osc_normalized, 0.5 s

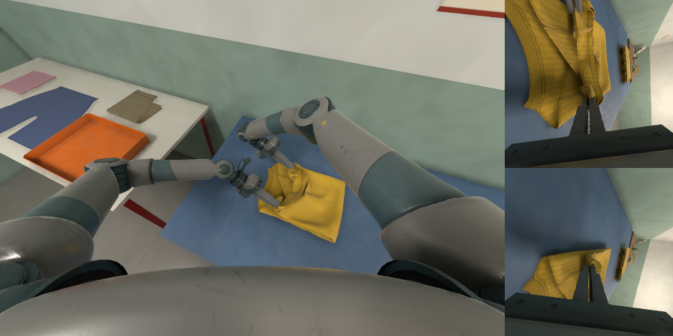R 575 -179 62, -33 -78 -53, -21 -48 85, 4. L 386 -95 63, -33 -79 -52, -20 -48 85, 5. Base. Head 0 56. Camera 128 1 716, 56 0 -83, 0 -100 0

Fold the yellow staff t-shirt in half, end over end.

[0.046, 0.122, -0.074, -0.032, 0.017, -0.005, 0.99, 0.044, 0.111, -0.070, -0.028, 0.016, 0.000, 0.90, 0.000, 0.000, 0.000, 0.000, 0.000]
